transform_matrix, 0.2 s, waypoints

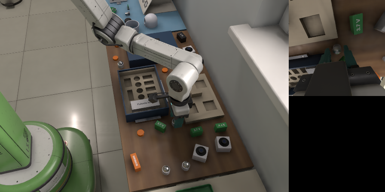R 625 -193 35, 0 0 -100, -4 -100 0, 40. Base. Camera 404 -672 832, 13 61 -78, 97 -24 -2
matrix: 0.999 -0.043 0.001 0.625 -0.043 -0.999 0.000 -0.193 0.000 0.000 -1.000 0.035; gripper: 0.040
base: 0.000 0.000 0.000

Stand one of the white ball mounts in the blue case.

matrix: 0.999 -0.043 0.001 0.624 -0.043 -0.999 0.000 -0.194 0.001 0.000 -1.000 0.027
